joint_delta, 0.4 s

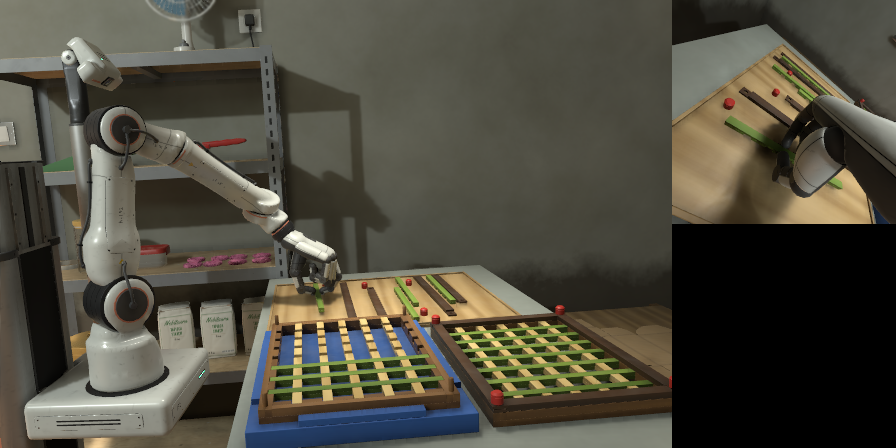R joints -48 -1 125 -55 40 64, 452 331 776, 0 0 -100, 99 12 0, 0, tips 24 51 154, 26 81 157, 9 62 93, -14 58 83, -30 58 75. Torso joints 291. Base. Camera 593 -1077 1171, -6 99 -14, 100 5 -6

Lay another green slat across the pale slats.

R507450468500619460500t501508497i501493497m500502496r499503497l500502498 B500500500
